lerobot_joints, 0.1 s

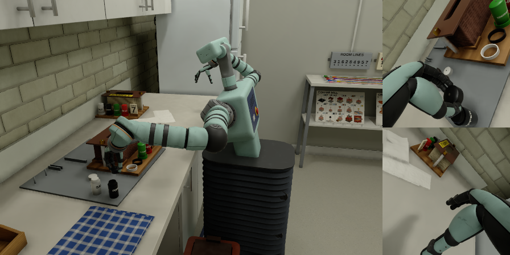R joints -30 83 87 133 137 -111 70, 326 -392 193, 0 0 -100, 100 0 0, 81, tips 13 -10 103, 18 89 104, 3 90 105. L joints 135 133 -114 89 143 -86 -19, 388 590 108, 0 -1 -100, -91 41 0, 30, tips 13 -17 104, 20 -59 106, 5 -59 106. Torso joints 147. Base. Camera -150 1392 640, 28 -88 -38, -95 -30 -1
{"right_j1.pos": -30.0, "right_j2.pos": 82.9, "right_j3.pos": 87.4, "right_j4.pos": 133.5, "right_j5.pos": 136.6, "right_j6.pos": -111.2, "right_j7.pos": 69.6, "right_grip.pos": 100, "right_thumb_x.pos": 12.6, "right_thumb_y.pos": -10.4, "right_thumb_z.pos": 103.3, "right_index_x.pos": 17.8, "right_index_y.pos": 89.0, "right_index_z.pos": 104.3, "right_middle_x.pos": 3.4, "right_middle_y.pos": 89.6, "right_middle_z.pos": 105.3, "left_j1.pos": 135.3, "left_j2.pos": 132.7, "left_j3.pos": -114.4, "left_j4.pos": 88.5, "left_j5.pos": 143.4, "left_j6.pos": -85.7, "left_j7.pos": -19.5, "left_grip.pos": 37, "left_thumb_x.pos": 12.9, "left_thumb_y.pos": -16.8, "left_thumb_z.pos": 104.2, "left_index_x.pos": 19.9, "left_index_y.pos": -59.4, "left_index_z.pos": 105.6, "left_middle_x.pos": 5.2, "left_middle_y.pos": -59.2, "left_middle_z.pos": 105.7, "t1.pos": 146.6, "forward.pos": 0.0, "left.pos": 0.0, "turn_left.pos": 0.0}

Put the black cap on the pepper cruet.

{"right_j1.pos": -30.0, "right_j2.pos": 82.9, "right_j3.pos": 87.4, "right_j4.pos": 133.5, "right_j5.pos": 136.7, "right_j6.pos": -111.2, "right_j7.pos": 69.6, "right_grip.pos": 100, "right_thumb_x.pos": 12.6, "right_thumb_y.pos": -10.3, "right_thumb_z.pos": 103.3, "right_index_x.pos": 17.8, "right_index_y.pos": 89.0, "right_index_z.pos": 104.3, "right_middle_x.pos": 3.4, "right_middle_y.pos": 89.6, "right_middle_z.pos": 105.3, "left_j1.pos": 133.5, "left_j2.pos": 133.4, "left_j3.pos": -115.0, "left_j4.pos": 87.2, "left_j5.pos": 138.6, "left_j6.pos": -80.0, "left_j7.pos": -17.1, "left_grip.pos": 17, "left_thumb_x.pos": 13.0, "left_thumb_y.pos": -24.8, "left_thumb_z.pos": 103.3, "left_index_x.pos": 19.9, "left_index_y.pos": -55.9, "left_index_z.pos": 104.5, "left_middle_x.pos": 5.2, "left_middle_y.pos": -55.7, "left_middle_z.pos": 104.7, "t1.pos": 146.7, "forward.pos": 0.0, "left.pos": 0.1, "turn_left.pos": 0.0}
